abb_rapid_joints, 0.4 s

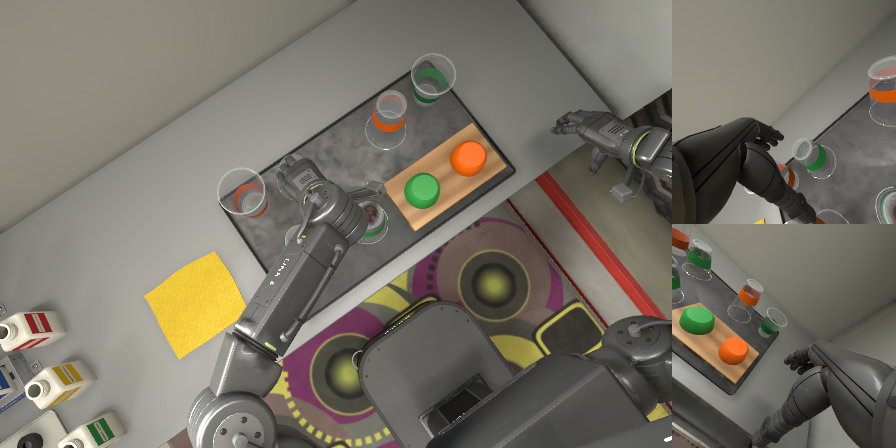R joints 29 129 -35 134 97 -34 30, 373 -390 208, 0 0 -100, 100 0 0, 81, tips 13 -10 103, 18 89 104, 3 90 105, -11 90 102, -24 88 86. L joints 116 21 -110 93 77 -67 76, 584 32 217, 0 0 -100, -100 0 0, 81, tips 13 10 103, 18 -89 104, 3 -90 105, -11 -90 102, -24 -88 86. Torso joints 681. Base. Camera 388 96 1025, 14 -7 -99, -57 -82 -2
T_ROB_R: MoveAbsJ [29.3,129.1,-35.0,134.0,96.9,-33.7,30.1], vmax, fine, tool0;
T_ROB_R: g_MoveTo 80.6;
T_ROB_R: Set_thumb [12.5,-10.3,103.3];
T_ROB_R: Set_index [17.7,89.0,104.3];
T_ROB_R: Set_middle [3.3,89.6,105.3];
T_ROB_R: Set_ring [-10.5,89.9,102.2];
T_ROB_R: Set_little [-23.7,87.8,85.8];
T_ROB_L: MoveAbsJ [116.1,21.5,-109.9,93.4,77.4,-67.2,76.3], vmax, fine, tool0;
T_ROB_L: g_MoveTo 80.6;
T_ROB_L: Set_thumb [12.7,10.3,103.3];
T_ROB_L: Set_index [17.7,-89.1,104.2];
T_ROB_L: Set_middle [3.3,-89.6,105.2];
T_ROB_L: Set_ring [-10.5,-90.1,102.1];
T_ROB_L: Set_little [-23.7,-87.9,85.7];
Set_torso [681.2];
Set_base [0.0,0.0,0.0];

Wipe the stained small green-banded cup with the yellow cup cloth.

T_ROB_R: MoveAbsJ [28.9,128.9,-34.7,133.8,96.7,-33.8,30.2], vmax, fine, tool0;
T_ROB_L: MoveAbsJ [117.1,23.0,-109.2,93.6,78.6,-67.6,74.0], vmax, fine, tool0;
Set_base [-0.3,0.1,0.0];
